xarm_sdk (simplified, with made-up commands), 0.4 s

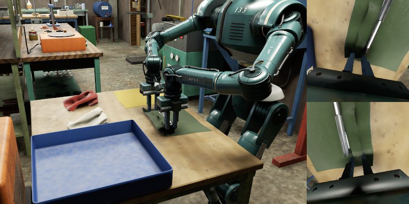R 405 -115 24, -1 0 -100, 100 1 -1, 23. L 419 96 33, 0 1 -100, -100 1 0, 22. Base. Camera 873 958 518, -37 -85 -37, -92 40 2
right.set_servo_cartesian([405.5, -114.9, 23.6, -179.6, 0.2, 90.4])
right.set_gripper_position(180)
left.set_servo_cartesian([418.5, 96.0, 33.0, -179.9, 0.3, -90.7])
left.set_gripper_position(168)
base.move(0.0, 0.0, 0.0)

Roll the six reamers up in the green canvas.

right.set_servo_cartesian([404.9, -115.0, 19.1, -179.7, 0.2, 90.4])
left.set_servo_cartesian([419.2, 96.5, 20.4, -179.9, 0.3, -90.6])
base.move(-0.2, 0.1, 0.0)
